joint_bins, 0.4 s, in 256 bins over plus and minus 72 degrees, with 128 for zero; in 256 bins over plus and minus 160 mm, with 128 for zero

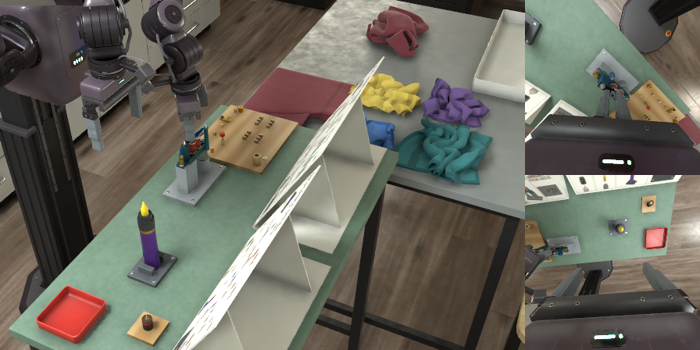R joints 164 36 -146 100 -84 51 128, 442 -289 328, 0 0 -100, 0 -100 0, 110. L joints 134 -2 -123 97 -51 40 48, 438 -46 156, -1 1 -100, -62 78 1, 10. Torso joints 751. Base. Camera 1134 -1083 1047, -34 69 -63, 90 44 0

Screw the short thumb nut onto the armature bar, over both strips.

128 128 128 128 128 128 128 255 139 122 116 132 150 133 56 17 128 128 128 128
